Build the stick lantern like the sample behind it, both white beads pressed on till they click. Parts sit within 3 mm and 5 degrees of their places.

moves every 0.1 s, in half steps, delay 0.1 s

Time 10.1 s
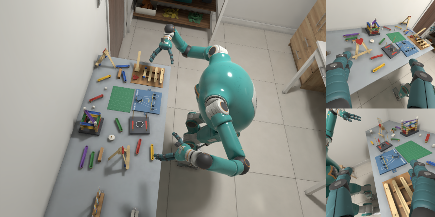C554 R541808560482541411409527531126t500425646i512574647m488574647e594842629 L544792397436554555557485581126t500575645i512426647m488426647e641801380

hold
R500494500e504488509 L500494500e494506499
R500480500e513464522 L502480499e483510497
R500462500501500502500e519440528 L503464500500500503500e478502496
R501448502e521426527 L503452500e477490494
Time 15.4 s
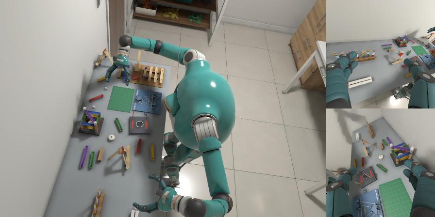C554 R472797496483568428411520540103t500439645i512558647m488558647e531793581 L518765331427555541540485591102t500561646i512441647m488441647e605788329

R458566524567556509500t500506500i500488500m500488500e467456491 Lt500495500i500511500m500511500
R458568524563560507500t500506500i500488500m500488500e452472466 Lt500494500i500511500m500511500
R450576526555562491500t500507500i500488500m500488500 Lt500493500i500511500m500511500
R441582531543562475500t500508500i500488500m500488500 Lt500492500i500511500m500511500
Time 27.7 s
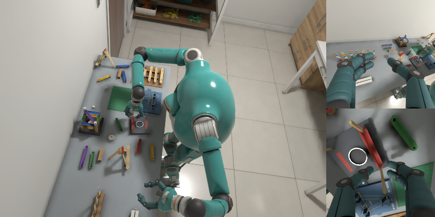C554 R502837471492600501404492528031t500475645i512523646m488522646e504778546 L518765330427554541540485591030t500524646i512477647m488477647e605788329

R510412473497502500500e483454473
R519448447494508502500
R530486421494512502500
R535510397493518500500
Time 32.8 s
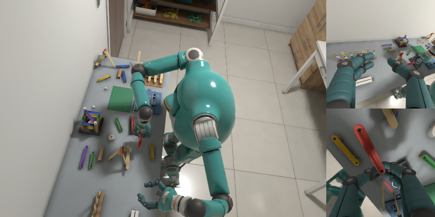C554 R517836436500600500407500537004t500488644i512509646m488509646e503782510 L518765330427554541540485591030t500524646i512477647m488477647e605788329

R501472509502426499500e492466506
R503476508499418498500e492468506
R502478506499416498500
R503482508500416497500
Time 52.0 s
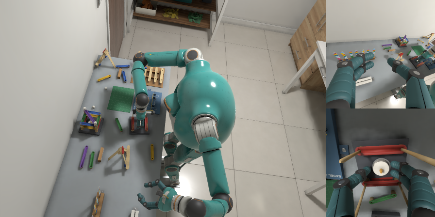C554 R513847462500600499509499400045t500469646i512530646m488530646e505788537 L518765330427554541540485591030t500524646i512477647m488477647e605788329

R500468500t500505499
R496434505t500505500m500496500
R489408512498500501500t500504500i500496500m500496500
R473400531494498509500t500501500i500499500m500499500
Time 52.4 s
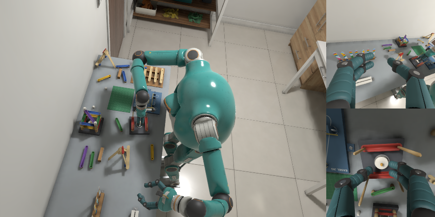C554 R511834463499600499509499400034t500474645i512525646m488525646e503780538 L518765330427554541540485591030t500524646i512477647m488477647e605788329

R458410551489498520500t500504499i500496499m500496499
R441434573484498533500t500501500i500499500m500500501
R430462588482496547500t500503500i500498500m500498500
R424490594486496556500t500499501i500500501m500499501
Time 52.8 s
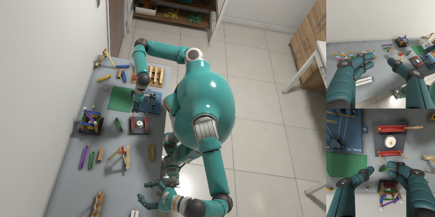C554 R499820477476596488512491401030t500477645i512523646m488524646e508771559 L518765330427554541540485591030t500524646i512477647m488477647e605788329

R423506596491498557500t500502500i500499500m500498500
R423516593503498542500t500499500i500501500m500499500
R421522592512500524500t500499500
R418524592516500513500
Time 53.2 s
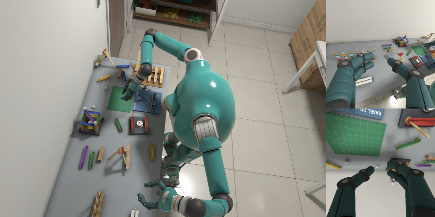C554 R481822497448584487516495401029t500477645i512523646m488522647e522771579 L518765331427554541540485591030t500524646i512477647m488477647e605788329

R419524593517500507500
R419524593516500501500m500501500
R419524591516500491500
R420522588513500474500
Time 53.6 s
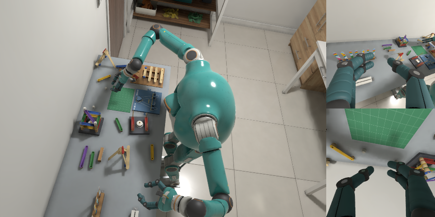C554 R463828517448585497517507402030t500476645i512523646m488523647e527768585 L518765331427554541540485591030t500524646i512477647m488477647e605788329

R419518583510500459500
R428516572505498455500
R442514560503498459500
R449514556501498463500
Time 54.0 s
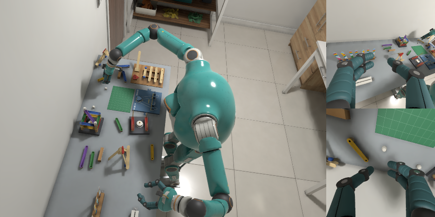C554 R448832532477597502520507402030t500476645i512523646m488523647e520767578 L518765330427555541540485591030t500524646i512477647m488477647e605788329

R451518552500498466500
R452530550499498471500
R461538545498500480500
R479538529500500490500
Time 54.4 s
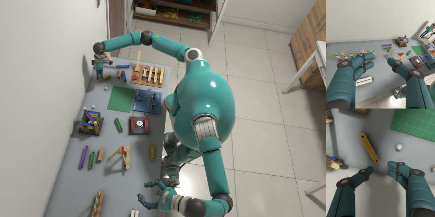C554 R439838542499600500522501403030t500476645i512523646m488523647e511770564 L518765330427555541540485591030t500524646i512477647m488477647e605788329

R492528513
R498514504
hold
hold
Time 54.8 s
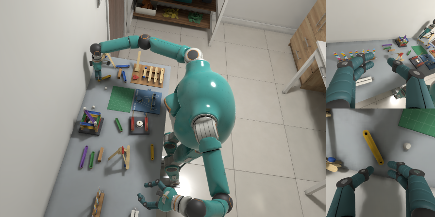C554 R438842544500600501523501403030t500476645i512523646m488523647e510772562 L518765330427554541540485591030t500524646i512477647m488477647e605788329

R501502502
hold
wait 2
R500504500
R500512503499500498500t500503499i500498499m500497499
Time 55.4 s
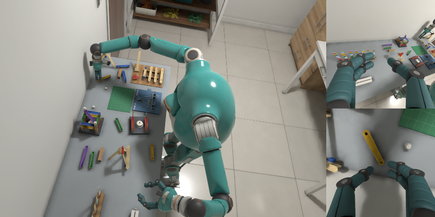C554 R438842544500600501523501403030t500476645i512523646m488523647e510773562 L518765330427554541540485591030t500524646i512477647m488477647e605788329

R500522503t500503500i500497500m500497500
R500528503t500502500i500499500m500499500
R501532502500498500500t500504499i500497499m500497499
R501532502t500500501i500500501m500499500
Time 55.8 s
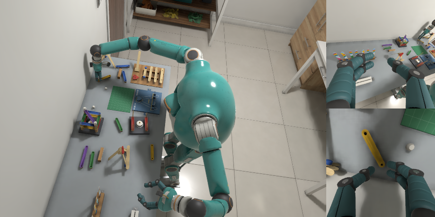C554 R438847544500600501523500403026t500479645i512522646m488521646e510776561 L518765330427554541540485591030t500524646i512477647m488477647e605788329

R500530500t500503500i500498500m500497500
R500526500t500499501i500501501m500501501
R500518500i500499500m500500501
R500510500
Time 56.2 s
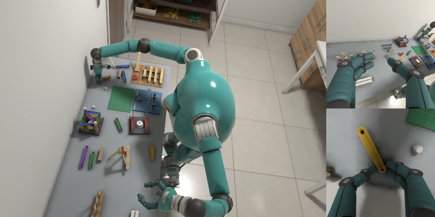C554 R438853544500600500523500403023t500480645i512521646m488520646e509779559 L518765330427554541540485591030t500524646i512477647m488477647e605788329

hold
hold
hold
Rt500505500i500495500m500495500
hold
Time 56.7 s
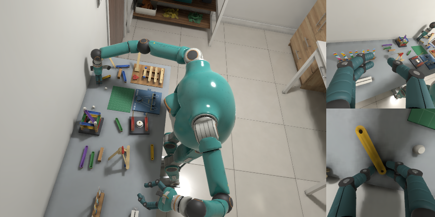C554 R438854544500600500523500403022t500480646i512519646m488519647e509779559 L518765330427554541540485591030t500524646i512477647m488477647e605788329

Rt500505500m500495500
Rt500505500i500495500m500495500
Rt500505500m500495500
Rt500505500i500495500m500495500
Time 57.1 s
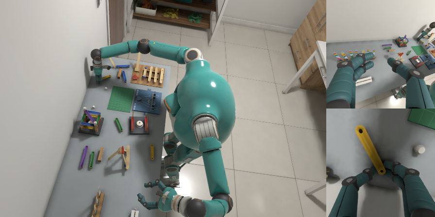C554 R438854544500600500523500403010t500486646i512513647m488513647e510779559 L518765330427554541540485591030t500524646i512477647m488477647e605788329

Ri500495500m500494500
Rt500505498i500497499m500496499
Rt500516492i500490495m500489495
Rt500525486i500483491m500482491
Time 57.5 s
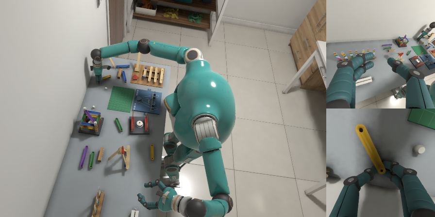C554 R438854544500600500523500403006t500488646i512511646m488511647e509779559 L518765330427555541540485591030t500524646i512477647m488477647e605788329

Rt500526484i500480490m500480489
Rt500525486m500480490
hold
hold
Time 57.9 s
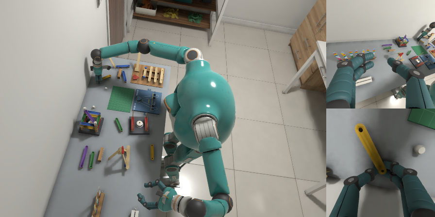C554 R438854544500600500523500403004t500490644i512511646m488510646e510779559 L518765330427554541540485591030t500524646i512477647m488477647e605788329

R500484500e500484507
R504468495
R517452479500502507500
R533448460501506512500
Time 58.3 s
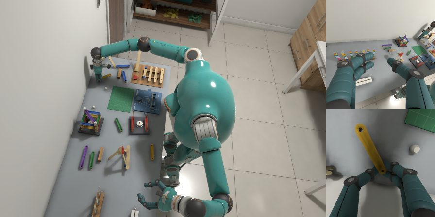C554 R439848542498600501523501403004t500490644i512511646m488510646e511775564 L518765330427554541540485591030t500524646i512477647m488477647e605788329

R543454453501508519500
R545468449500508527500
R548476447499510533500
R552476442496510537500
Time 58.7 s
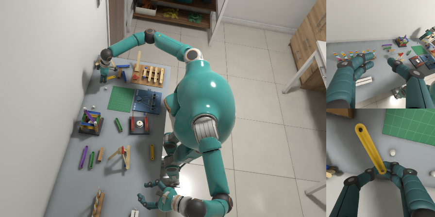C554 R449840532479598502515505401004t500490644i512511646m488510646e520770577 L518765330427554541540485591030t500524646i512477647m488477647e605788329

R559474434491512543500
R568472426486514546500
R575468418480516538500
R577466412476518524500
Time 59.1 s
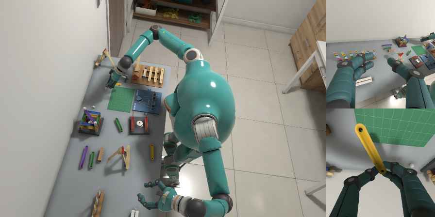C554 R462833517450586496504498400004t500490644i512511646m488510646e527770585 L518765331427554541540485591030t500524646i512477647m488477647e605788329

R577462407475518503500
R574460407476518480500
R569458407483518458500e442484441
R571460406491518442500
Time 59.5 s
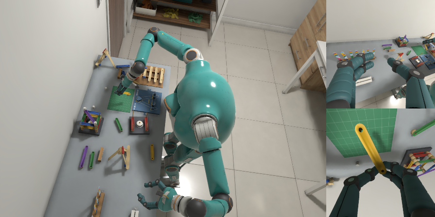C554 R479824498458590489489483402004t500490644i512511646m488510646e520771577 L518765331427554541540485591030t500524646i512477647m488477647e605788329

R569460407499518440500
R569462410504516443500
R559478424507512458500
R545498442506508477500
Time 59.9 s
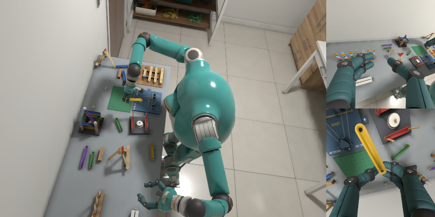C554 R494817480494600495473494404004t500490644i512511646m488510646e507768557 L518765330427555541540485591030t500524646i512477647m488477647e605788329

R526516467503506490500
R511524488
R503518498
hold
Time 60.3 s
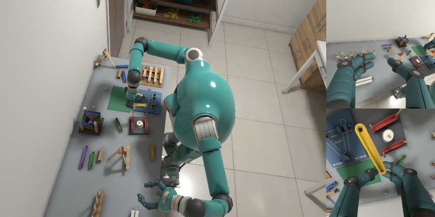C554 R498821476498600497470497405004t500490644i512511646m488510646e505771552 L518765331427555541540485591030t500524646i512477647m488477647e605788329

hold
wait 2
R502500499
R502502496
R505504494499500498500
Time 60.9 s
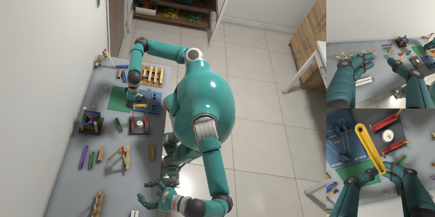C554 R498821475498600497470496405004t500490644i512511646m488510646e505771552 L518765330427554541540485591030t500524646i512477647m488477647e605788329

R505506494497500500500
R505506494
R505504494t500523488i500479490m500479490
R507504493497500500500
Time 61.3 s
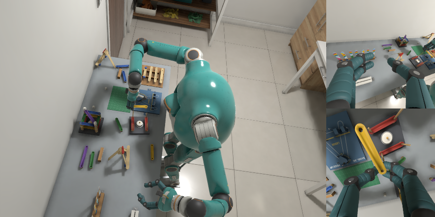C554 R499822474498600495470495405004t500490644i512511646m488510646e505772551 L518765331427554541540485591030t500524646i512477647m488477647e605788329

R507506493
R507506495
R505504494498498501500
R505504494
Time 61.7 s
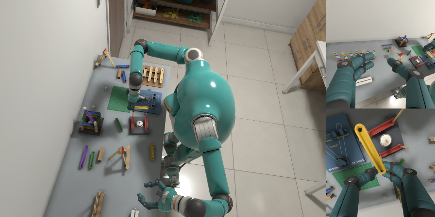C554 R501823473498600494471494405004t500489645i512510646m488510646e505773551 L518765330427554541540485591030t500524646i512477647m488477647e605788329

R504506495497500500500
R503508498
R500508500
R500510500
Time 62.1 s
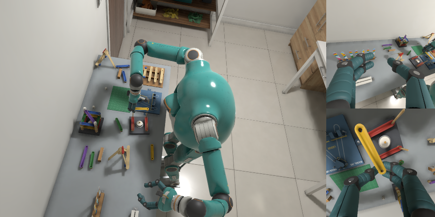C554 R501824472499600493471493405004t500489645i512510646m488510646e505774551 L518765330427554541540485591030t500524646i512477647m488477647e605788329

R500512500
R500512500
R498510501
R500510500
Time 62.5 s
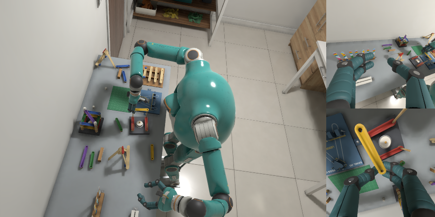C554 R501827472499600493471493405004t500489645i512510646m488510646e505776551 L518765330427554541540485591030t500524646i512477647m488477647e605788329

R500510500
R500512500
R500512500
R500510500
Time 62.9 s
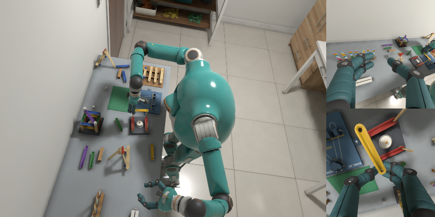C554 R501829472499600493470492405004t500489645i512510646m488510646e506777551 L518765330427554541540485591030t500524646i512477647m488477647e605788329

R500510500
R500512500
R500512500
R500508500
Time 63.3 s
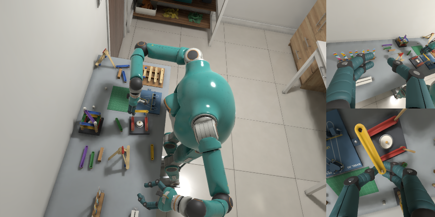C554 R501832472499600493471492405004t500489645i512510646m488510646e506778551 L518765330427554541540485591030t500524646i512477647m488477647e605788329

hold
R500500500501500502500
R500500500
hold
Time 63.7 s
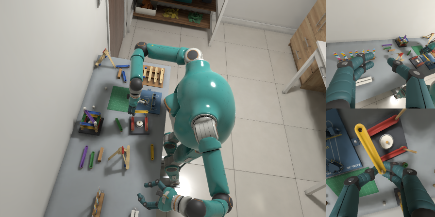C554 R501832472498600493471493405004t500489645i512510646m488510646e506778551 L518765330427554541540485591030t500524646i512477647m488477647e605788329

R500502500
R500508500
R500516500
R501526502
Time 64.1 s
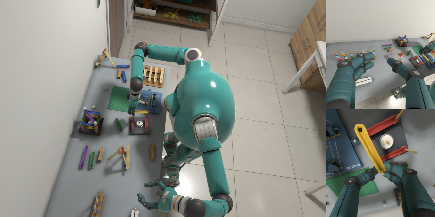C554 R501834472498600493471493405004t500489645i512510646m488510646e506779551 L518765330427554541540485591030t500524646i512477647m488477647e605788329

R500534503
R498538501
R498536501
R498530501
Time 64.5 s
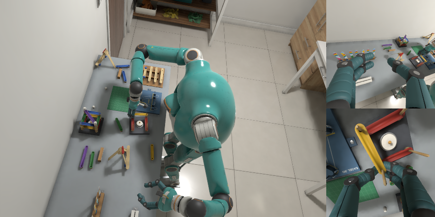C554 R501841472498600493471493405004t500490645i512510646m488510646e507784551 L518765330427554541540485591030t500524646i512477647m488477647e605788329

R501524502
R500516503
R498508501
hold
